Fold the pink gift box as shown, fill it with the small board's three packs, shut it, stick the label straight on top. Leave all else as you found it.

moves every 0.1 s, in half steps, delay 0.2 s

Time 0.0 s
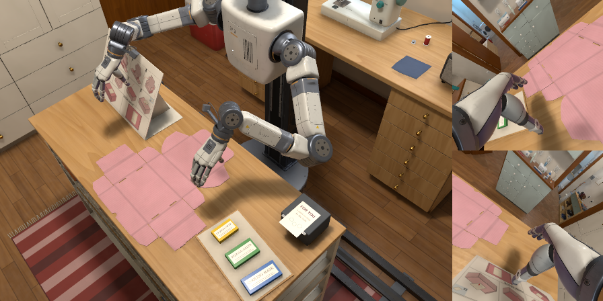C550 R376758544500600500424500435096t515488623i521606624m504606625r487607622l472604602e391749633 L466774458500600500576500565096t515512623i521394624m504394625r487393622l472396602e554771470

hold
B500503498
B500513495
B499526489
B499539483
B499549478
B497558475
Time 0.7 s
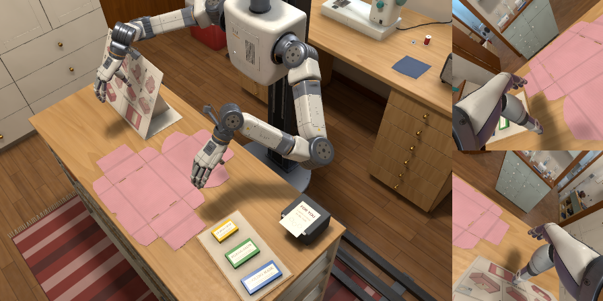C550 R379758543500600500423500436096t515488623i521606624m504606625r487607622l472604602e395749631 L467774455500600500577500563096t515512623i521394624m504394625r487393622l472396602e555771466

B495563473
B495567471
B494567470
B492565471
B491559474
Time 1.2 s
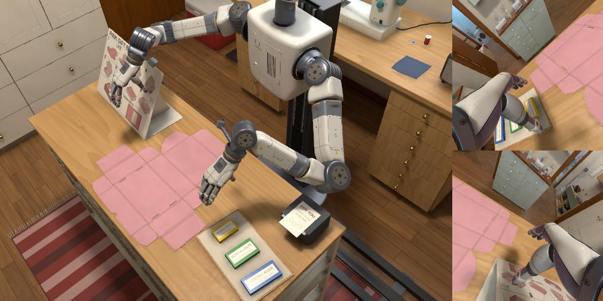C550 R394757534500600500418500443096t515488623i521606624m504606625r487607622l472604602e418749621 L474774440500600500582500557096t515512623i521394624m504394625r487393622l472396602e563771442

B491551477
B492542481
B494530486
B496518492
hold
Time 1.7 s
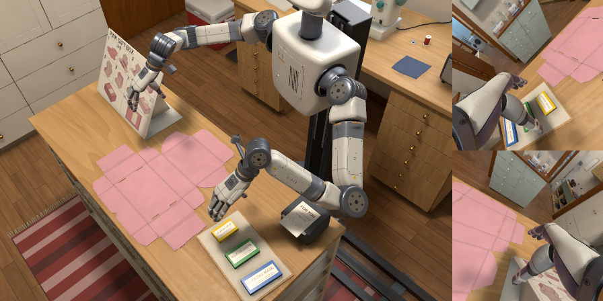C550 R412757525500600500413500451096t515488623i521606624m504606625r487607622l472604602e443749610 L483774424500600500587500549096t515512623i521394624m504394625r487393622l472396602e571771419

hold
hold
hold
hold
hold
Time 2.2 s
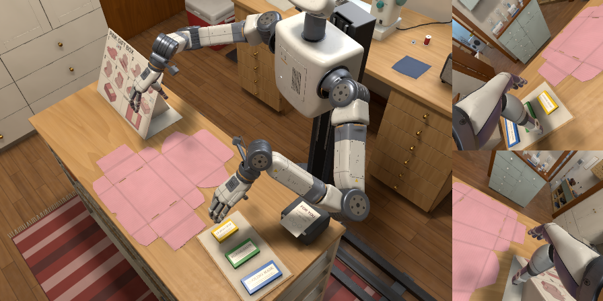C550 R413758525500600500412500452096t515488623i521606624m504606625r487607622l472604602e447749609 L483774423500600500588500548096t515512623i521394624m504394625r487393622l472396602e572771416

hold
hold
hold
Lt511493502i500495498m500498500
Lt543468499i502485493m500490498r500495498l499499499
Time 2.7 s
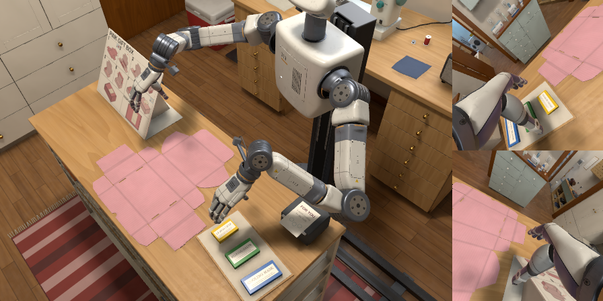C550 R414758525500600500412500452096t515488623i521606624m504606625r487607622l472604602e447749609 L483774423500600500588500548096t515512623i521394624m504394625r487393622l472396602e572771416

Lt558437483i504470481m500476494r498486495l496494496
Lt543416463i505472479m500462483r496473485l492487490
Lt499416453i504478480m500467480r496471481l491485487
Lt482448469i502490489m500485489l493488488
Lt483479489i500497497m500493493l496493492
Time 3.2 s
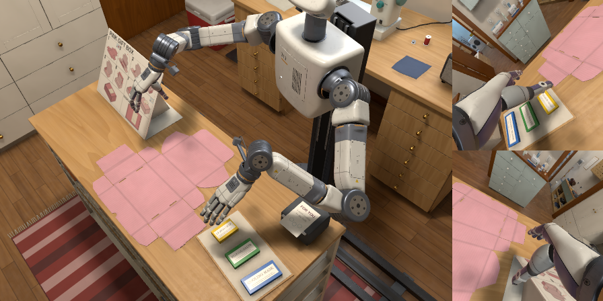C550 R414758525500600500412500452096t515488623i521606624m504606625r487607622l472604602e447749609 L483774423500600500588500548059t581436597i526364606m504359614r485371611l466388597e572771416

Lt490495500i500503503m500501501r499498498l497496495
Lt494505508i502509509m501534519r500516512l499501500
Lt489512514i503519516m501589511r504570518l503533515
Lt482518515i502526518m501602466r507600483l513572500
Lt479514509m501565439r506579448l516574465
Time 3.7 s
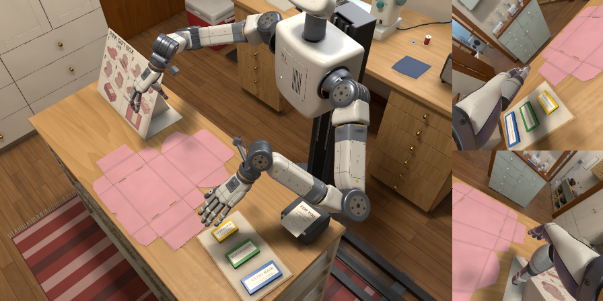C550 R414758525500600500412500452096t515488623i521606624m504606625r487607622l472604602e447749609 L483774423500600500588500548019t556402582i528364605m504373621r483370610l461384593e572771416

Lt485509503i500513506m501519453r503531444l506542450
Lt493503498m500501483
Lt499503501m500500495
Lt500503502r500499497l501499497
Rt511507502i500505498m500502500 Lt500503502
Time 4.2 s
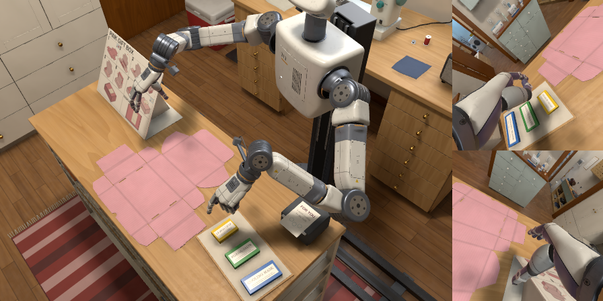C550 R414758525500600500412500452096t515488623i521606624m504606625r487607622l472604602e447749609 L483774423500600500588500548000t533419593i529390621m505460566r490463561l477463557e572771416

Rt543532499i502515493m500510498r500506498l499501499
Rt559563483i504530481m500524494r498514495l496506496
Rt543584463i505528479m500538483r496527485l492513490 Lt499500500
Rt498584454i504522480m500533480r496529481l491515487
Rt482552469i502510489m501515489l493512488
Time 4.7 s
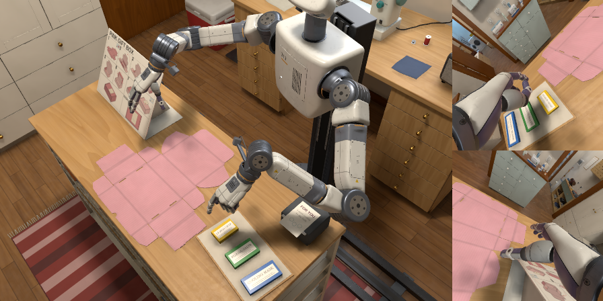C550 R414758525500600500412500452087t560519621i523623616m504619623r487614619l471605602e447749609 L483774423500600500588500548000t533422595i529390621m505460564r490462559l478463555e572771416

Rt483521488i500503497m501507493l496507492
Rt492505499i500497503m500498501l497504495
Rt494496507i502491509m500465520r500481513l499499500
Rt489489514i503481516m500411511r504429518l503467515
Rt482482515i502474518m501398466r507400482l513428500
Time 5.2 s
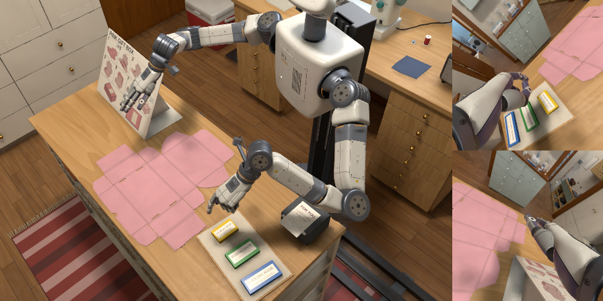C550 R414758525500600500412500452029t560600577i527640601m504648607r483642602l461619590e447749609 L483774423500600500588500548000t532422595i529390621m505460564r490462559l478463555e572771416

Rt478485510m501435439r506423447l516426465
Ri500487506r503470444l506458450
Rt493495501l506491469
Rm500500495l503501491
Rt500497501r500501497l501501496
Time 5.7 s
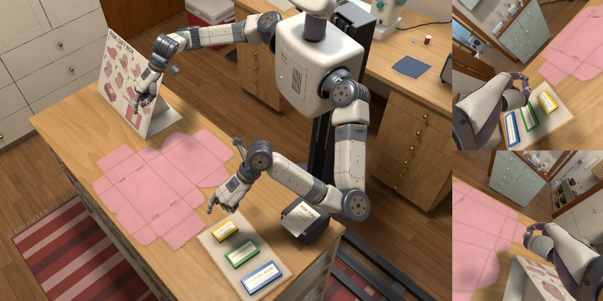C550 R414758525500600500412500452000t534581594i529611621m505540567r490537564l477536561e447749609 L483774423500600500588500548000t532422595i529390621m505460564r490462559l478463555e572771416

Rt500498500l500502497
R501500496498500498500l500500498
R504500491493502497500l500500499e500498502
R509500484489502494500e499492506
R512500479484502493500e500490510
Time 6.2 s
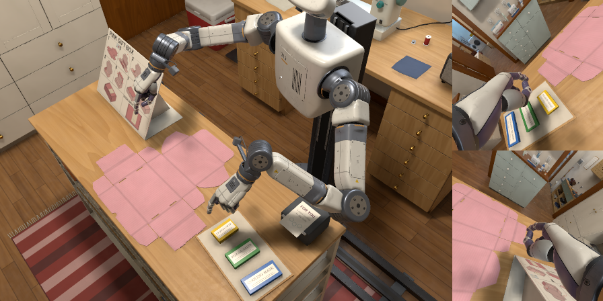C550 R414758524501600499412500452000t533578594i529610621m505540564r490538559l478537555e447749609 L483774423500600500588500548000t532422595i529390621m505460564r490462559l478463555e572771416

R515500475482502489500e501496506
R519498470477504486500e502494510
R524498465472506481500e502494510
R528496464469508477500e501486518
R531494461466510472500e501484518
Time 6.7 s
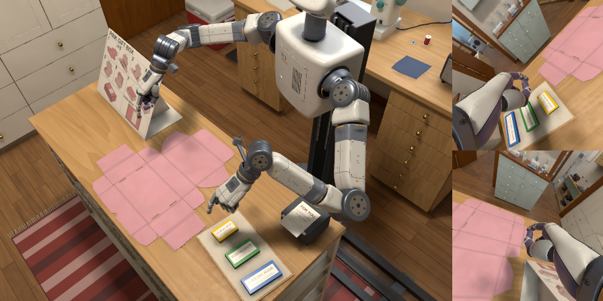C550 R418757517509598483411501454000t533578594i529610621m505540564r490538559l478537554e447748610 L483774423500600500588500548000t532422595i529390621m505460564r490462559l478463555e573771416

R535488459463512468500e502484520
R539486458460512463500e503486518
R543480457457514455500e504484522
R543474459455518447500e506488523
R542468463454522440500e507486525
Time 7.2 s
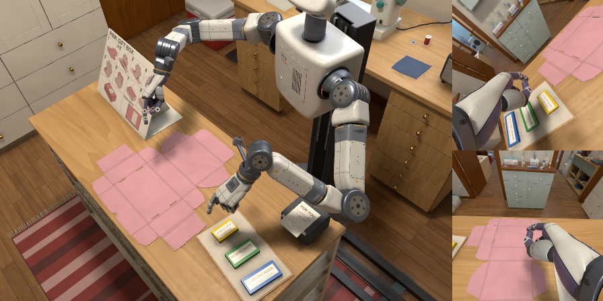C550 R426755507528586456409510461000t533578594i529610621m505540564r490538559l478537554e447744614 L483774422500600500588500548000t532422595i529390621m505460564r490462559l478463555e572771416

R537462469455524433500e507482527
R532458474455526425500e508480529
R526450479455528415500e509482527
R520450486457530402500e512488528
R513458493465528393500e511490526
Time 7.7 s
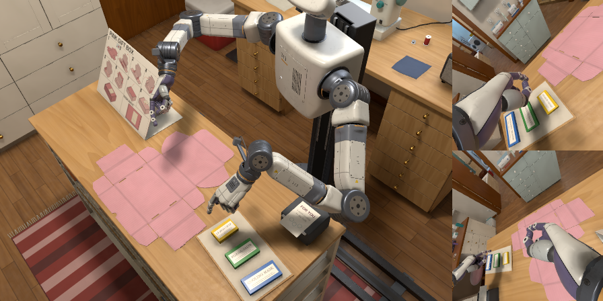C550 R438743496551533420419549468000t533578594i529610621m505540564r490538559l478537554e449740620 L483774423500600500588500548000t532422595i529390621m505460564r490462559l478463555e572771416

R510472498477524390500e508492521
R510484500487518390500e505494513
R515494501496512393500e504500509
R516498501500506394500e503502507
R516496501502504396500e500498502
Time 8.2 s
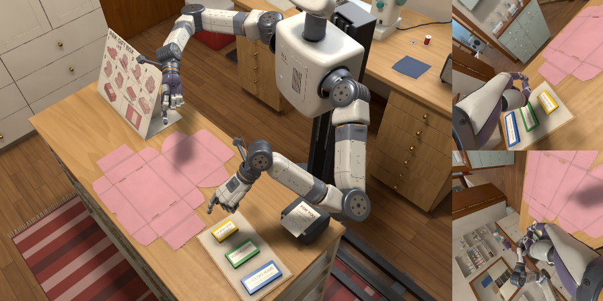C550 R440733494531472409480591465000t533578594i529610621m505540564r490538559l478537554e451737626 L483775423500600500588500548000t532422595i529390621m505460564r490462559l478463555e573771416

R515498503504502393500e500500500
R513496504506502391500e503506504
R509494502506500391500e503504506
R507492503506500391500e500498500
R498490500507502389500
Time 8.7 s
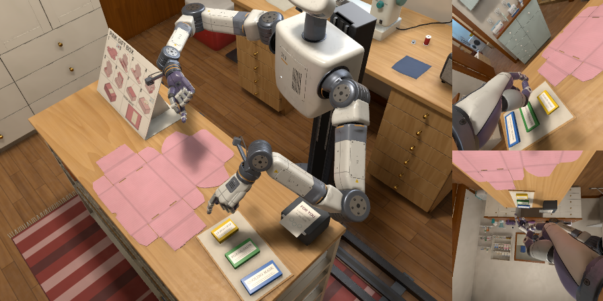C550 R443732495494463407561572467000t533578594i529610621m505540564r490538559l478537554e451737627 L483774422500600500588500548000t532422595i529390621m505460564r490462559l478463555e572771416

R484482489508508384500e497498496
R464480472511520378500e490486481
R447486459514534381500e487478476
R438496455518542391500e484472468
R437504459518546403500
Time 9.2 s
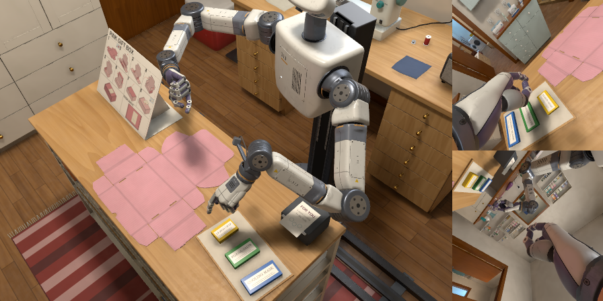C550 R437729492460494408592491461000t533578594i529610621m505540564r490538559l478537554e451736625 L483774423500600500588500548000t532422595i529390621m505460564r490462559l478463555e572771416

R445516468518548411500
R453520478516548415500
R461528489517550419500e490464471
R469532498516550424500e492460471
R476534505515552430500e494458469
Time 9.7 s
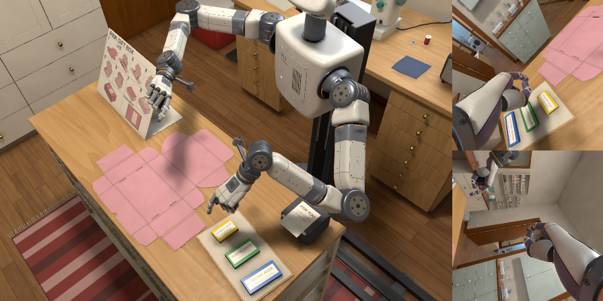C550 R422735484445548432538441428000t533578594i529610621m505540564r490538559l478537554e447728617 L483774422500600500588500548000t532422595i529390621m505460564r490462559l478463555e572771416

R480536512516554434500e496458470
R487534519515554440500e498456470
R491534528516556446500e499460476
R497534535515554452500e501460475
R500534543516552458500e504458479
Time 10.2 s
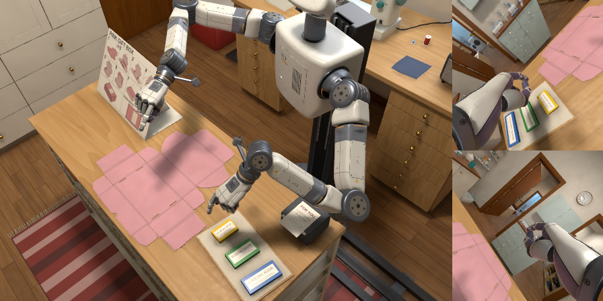C550 R418745488461584462468449420000t533578594i529610621m505540564r490538559l478537554e446718610 L483775422500600500588500548000t532422595i529390621m505460564r490462559l478463555e572771416

R504536550519552464500e505460483
R507536558523550469500e507460484
R508534564524546475500e508462488
R509530569524544479500e509464492
R511526569525540483500e509466492
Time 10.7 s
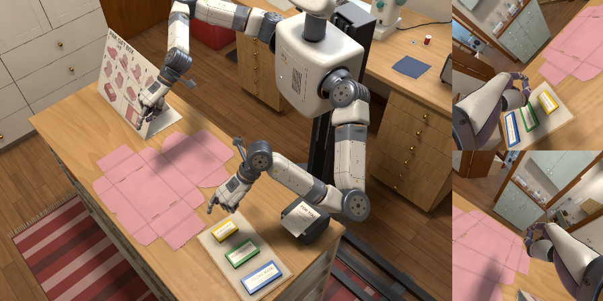C550 R419755502481598490423479440000t533578594i529610621m505540564r490538559l478537554e447708605 L483775422500600500588500548000t532422595i529390621m505460564r490462559l478463555e572771416

R513522567526536485500e509470494
R512516563524532487500e509472496
R511514559520528490500e509476496
R510508551519524492500e508480498
R510506543515520495500e506484497
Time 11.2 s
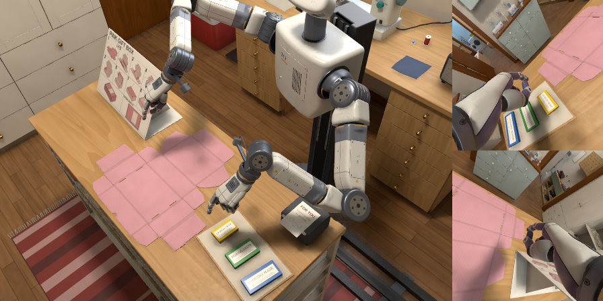C550 R422760518494599512407499464000t533578594i529610621m505540564r490538559l478537554e449701604 L483774423500600500588500548000t532422595i529390621m505460564r490462559l478463555e572771416

R508504533513516495500e506486497
R506504523509510496500
R503502514506506499500
R501500506
hold
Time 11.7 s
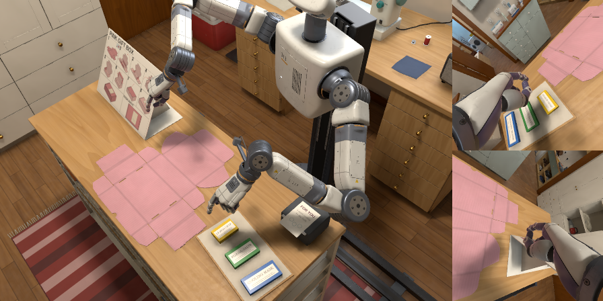C550 R425762529502597524402507481000t533578594i529610621m505540564r490538559l478537554e451697604 L483774422500600500588500548000t532422595i529390621m505460564r490462559l478463555e572771416

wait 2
L498500502
L494500509502500500500e494496499
L488502523506500499500e487492498
L480502534508500498500e479488498
L473504548510500498500e469486498
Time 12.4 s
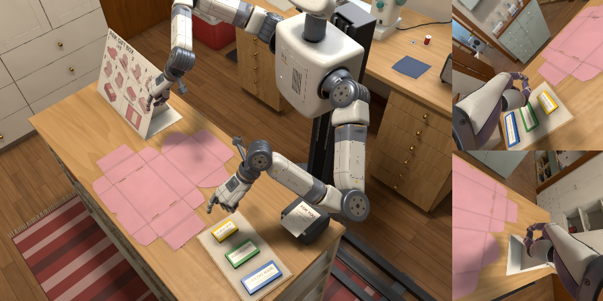C550 R425761529502597525402507482000t533578594i529610621m505540564r490538559l478537554e451697604 L483774423500600500588500548000t532422595i529390621m505460564r490462559l478463555e572771416

L469504559511500496500e460480495
L467506570515498493500e454472495
L468506575515496491500e448466496
L471508581512494490500e445460498
L475510582510494488500e443452499
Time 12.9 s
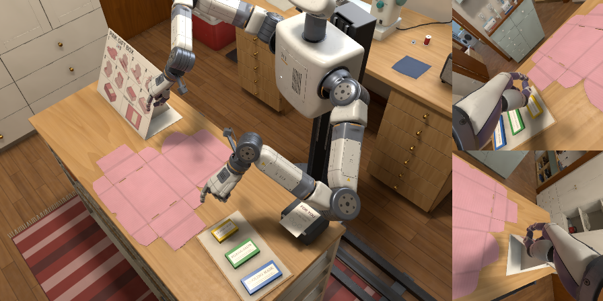C550 R425762529502597525402507482000t533578594i529610621m505540564r490538559l478537554e451697604 L477775434502600508588494548000t532422595i529390621m505460564r490462559l478463555e564766415

L479510579508490486500e443444499
L485512572505486485500e441436501
L491516561501482484500e444434505
L497518549497480482500e448428506
L502518534491476483500e451424509
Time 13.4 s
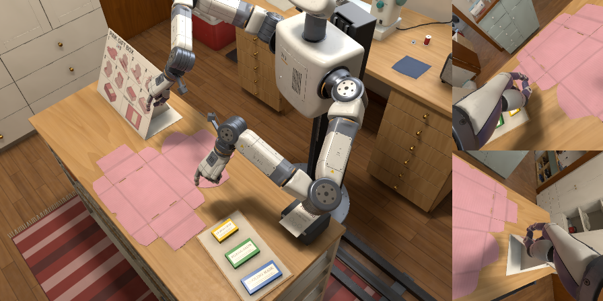C550 R425762529502597525402507482000t533578594i529610621m505540564r490538559l478537554e451696604 L471778456513598518582479554000t532422595i529390621m505460564r490462559l478463555e549754415

L507516517487472484500e457416510
L509514504483470487500e462418513
Re500500500 L510512490482468489500e470420514
L512508479480468492500e475424517
L515506471478468494500e481434516
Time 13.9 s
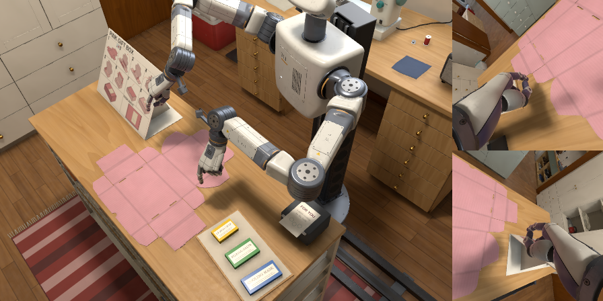C550 R425762529502597525402507482000t533578594i529610621m505540564r490538559l478537554e451697604 L472782464523596514565474572000t532422595i529390621m505460564r490462559l478463555e538734417

L512500467479470496500e483440518
L512498467481474498500e490442514
L510496469484478499500e492452514
L507496474486484501500e494468511
L504496481490488500500e496476509
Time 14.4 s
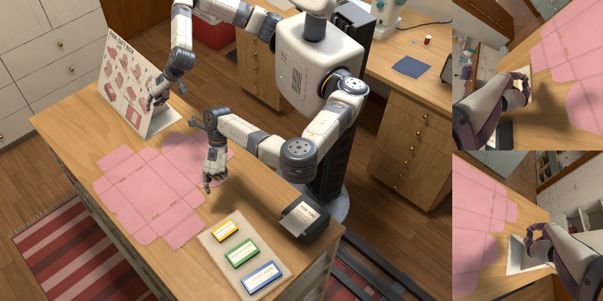C550 R425762529502597525402507482000t533578594i529610621m505540564r490538559l478537554e451696604 L475784456525597503542486590000t532422595i529390621m505460564r490462559l478463555e533718421

L504498489
hold
L500500500500500500500
hold
hold
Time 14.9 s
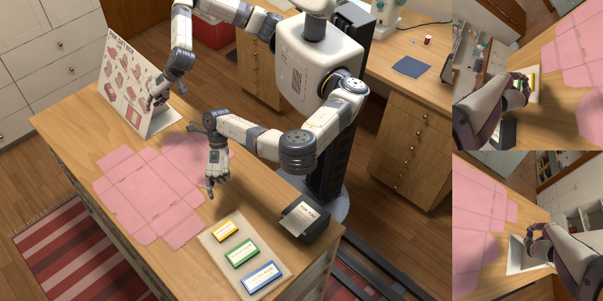C550 R425762529502597525402507482000t533578594i529610621m505540564r490538559l478537554e451696604 L477783452525597499533493594000t532422595i529390621m505460564r490462559l478463555e533712422

R500530500 L500526498
R498564500 L501554496
R498596498e482536483 L501578494
R495606497e482542479 L499582494
R498610498e481546477 L499572496
R498606500500500500500e482552479 L502558498
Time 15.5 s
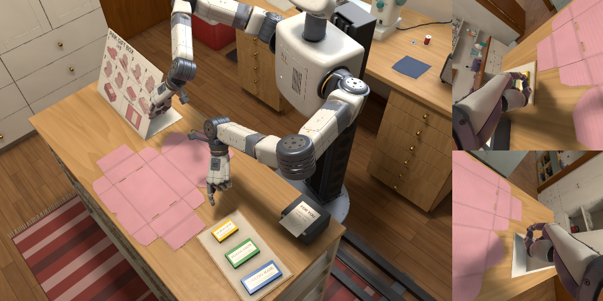C550 R425775529502597525402507482000t533578594i529610621m505540564r490538559l478537554e448701603 L477794451525597499533493594000t532422595i529390621m505460564r490462559l478463555e531717422

R500586500e486542480 L500546500
R500566500e491532483 L500542500
R500536498500500500500 L500538500
R500514500 L500530500
L500518500
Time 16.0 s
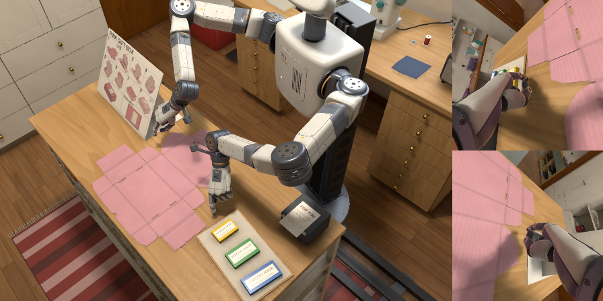C550 R424797529502597525402507482000t533578594i529610621m505540564r490538559l478537554e445711597 L477807451525597499533493594000t532422595i529390621m505460564r490462559l478463555e529725423

L502508500
hold
hold
L502506498502498498500
R500500498 Li500502501
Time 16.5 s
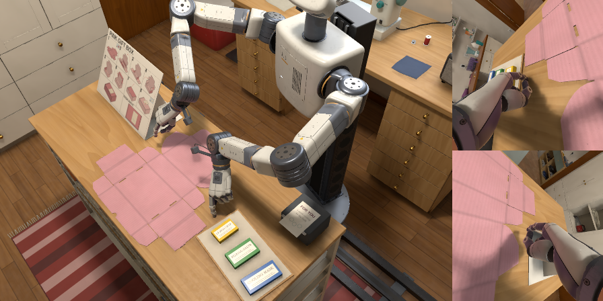C550 R424797529502597525402507482000t533578594i529610621m505540564r490538559l478537554e444712597 L477810451524597498534494594000t532422595i529389621m505460564r490462559l478463555e528728423

R499500496
hold
L502506498
R498500498
hold
hold
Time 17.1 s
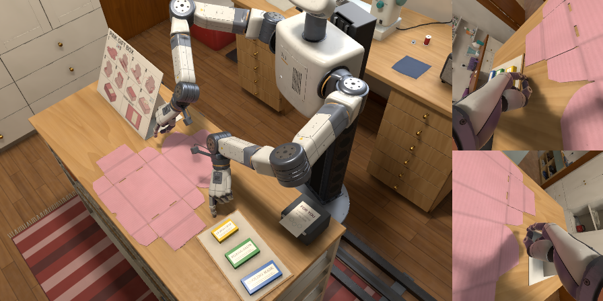C550 R424797529502597525402507481000t533578594i529610621m505540564r490538559l478537554e444712597 L477810451524597497533495594000t532422595i529389621m505460564r490462559l478463555e528728423

Li500502500
L505504495i501503500
L506504491
L510502488i500503501
L510502488i499504501
L510502488i498504502
L510504488
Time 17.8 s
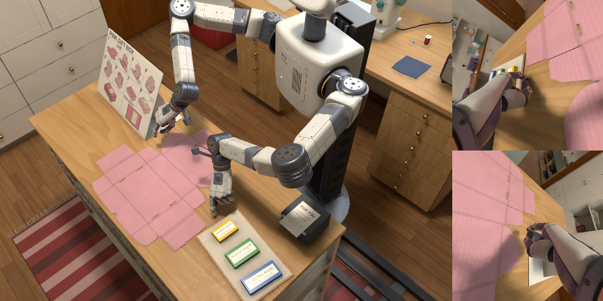C550 R424797529502597525402507482000t533578594i529610621m505540564r490538559l478537554e444712597 L478810449524597497533494594000t532422595i530391621m505460564r490462559l478463555e529727423

L510504488e511494492
L510504490i498501501e509496494
L510504490i498500500e509496494
L510504488i499498500
R500498498 L510504486
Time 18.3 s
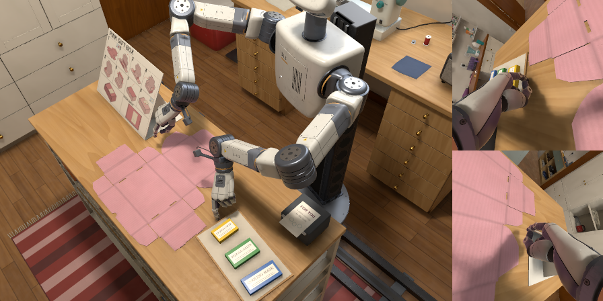C550 R424798529502597525402507482000t533578594i529610621m505540564r490538559l478537554e444712597 L479810447524597498533494594000t532422595i529393622m505460564r490462559l478463555e531726421

L511504486
L511504486
L511504486i498498499
L512504488
L512504488i498498499
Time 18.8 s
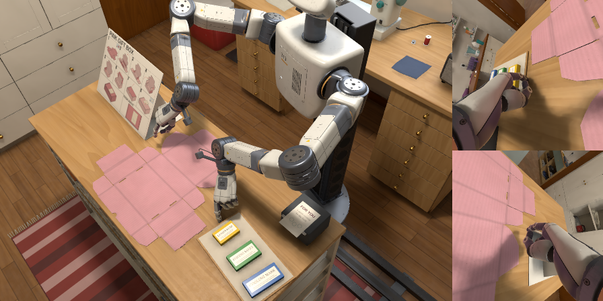C550 R424797529502597525402507482000t533578594i529610621m505540564r490538559l478537554e444713597 L481810444524597498533494594000t532422595i529392622m505460564r490462559l478463555e534726419

L510504488
L510504486
L510504486
L510504486
L510502488
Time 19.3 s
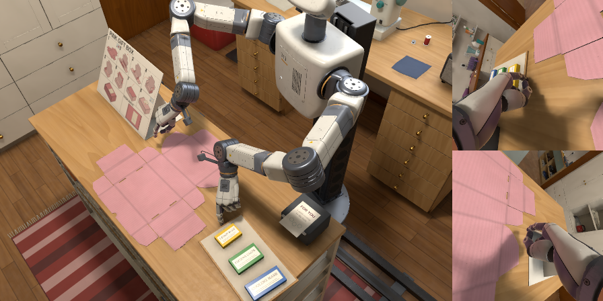C550 R424797529502597525402507482000t533578594i529610621m505540564r490538559l478537554e444713597 L483810442525597498533494594000t532422595i529390621m505460564r490462559l478463555e536726418

L512502488
L512502488
L510504488
L510504488
L510504486
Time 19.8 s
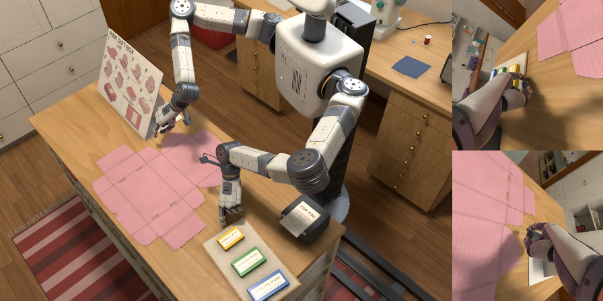C550 R424797529502597525402507482000t533578594i529610621m505540564r490538559l478537554e444713597 L485810440525597498533494594000t532422595i529390621m505460564r490462559l478463555e539726416

L510502486
L510502486
L512504488
L512504488e507492497
L510504490e507496497
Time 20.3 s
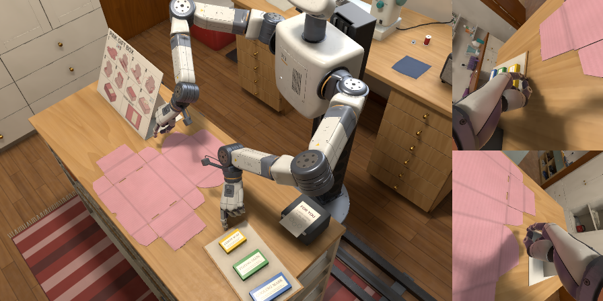C550 R424797529502597525402507482000t533578594i529610621m505540564r490538559l478537554e444713597 L487810437525597498533494594000t532422595i529390621m505460564r490462559l478463555e542726415

Le506500497
L503502495
hold
Li499500500
L502500500
